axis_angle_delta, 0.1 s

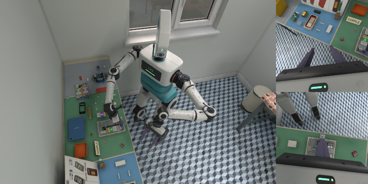R 497 48 855, -30 18 -94, 49 87 1, 0. L 526 336 983, 50 4 -87, 7 -100 0, 70. Base. Camera 950 604 2122, -47 -42 -77, -71 71 5

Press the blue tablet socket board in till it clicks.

right position: -0.1 0.0 -1.4; rotation: -0.96 0.25 -0.08 0.4; gripper: 0.0
left position: 0.2 0.0 -0.1; rotation: -0.26 0.97 0.02 0.1
base: 0.0 0.0 0.0
